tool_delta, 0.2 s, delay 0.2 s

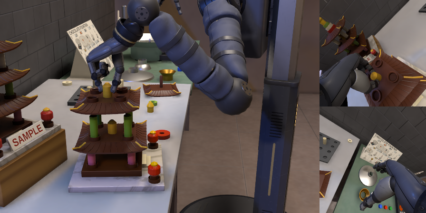R 36 224 1893, 0 100 0, -95 0 32, 96, tips 15 -12 123, 21 106 124, 4 106 125, -13 107 122, -28 104 102. L -133 303 993, 0 100 -1, 96 0 -28, 9, tips 15 -30 124, 15 -62 125, 6 -45 62, -10 -43 56, -22 -41 51. Base. Camera 540, 0 34 94, 100 0 0

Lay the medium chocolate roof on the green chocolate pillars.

R500500500 L519504512500501500491t502481494i503519493m500500500r500500500l500500500 B500500500
